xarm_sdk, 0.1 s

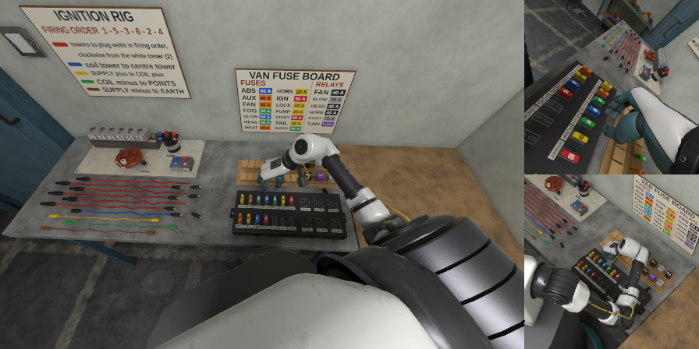R 392 -228 85, -2 -3 -100, 46 89 -4, 19, tips 15 31 125, 24 67 127, 6 64 127, -10 40 66, -21 40 59. Base. Head -25 55. Camera 56 -35 720, 52 -24 -82, -42 -91 0
arm.set_servo_cartesian([391.6, -228.2, 84.9, -177.9, -0.4, 152.3])
arm.set_gripper_position(168)
arm.move_thumb(15.0, 31.4, 125.0)
arm.move_index(24.1, 66.5, 126.6)
arm.move_middle(6.3, 64.4, 126.6)
arm.move_ring(-10.1, 40.1, 65.6)
arm.move_little(-21.3, 39.6, 59.1)
base.move(0.0, 0.0, 0.0)
head.move(-25.0, 55.1)

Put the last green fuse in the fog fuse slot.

arm.set_servo_cartesian([434.8, -258.1, 84.3, -178.4, -0.2, 152.8])
arm.set_gripper_position(138)
arm.move_thumb(14.8, 31.3, 124.1)
arm.move_index(24.2, 62.6, 125.4)
arm.move_middle(6.3, 62.2, 125.5)
arm.move_ring(-10.2, 40.0, 65.6)
arm.move_little(-20.9, 39.6, 59.1)
base.move(-0.2, 0.0, 0.0)
